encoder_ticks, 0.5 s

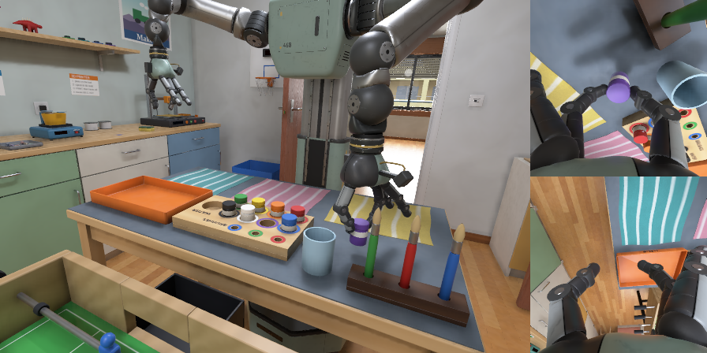R joints 124 56 -132 113 -70 11 44, 479 -338 270, 1 1 -100, -15 99 1, 56, tips 0 -38 145, 23 99 132, 0 36 147, -23 99 132. L joints 86 47 -120 77 -60 4 -88, 543 396 71, -4 3 -100, 86 -50 -5, 28, tips 0 24 145, 23 -102 129, 0 -22 147, -23 -103 129. Torso joints 849. Base. Camera 1072 542 318, -77 -56 -29, -59 80 2
3456,2686,545,3336,1249,2177,2545,56,0,-38,145,23,99,132,0,36,147,-23,99,132,3028,2584,687,2928,1362,2088,1043,28,0,24,145,23,-102,129,0,-22,147,-23,-103,129,849,0,0,2048

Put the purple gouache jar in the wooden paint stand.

3455,2685,545,3335,1249,2177,2544,56,0,-38,145,23,103,128,0,36,147,-23,103,128,3070,2546,723,2978,1293,2085,1106,13,0,11,141,23,-102,129,0,-3,140,-23,-102,129,849,0,0,2048
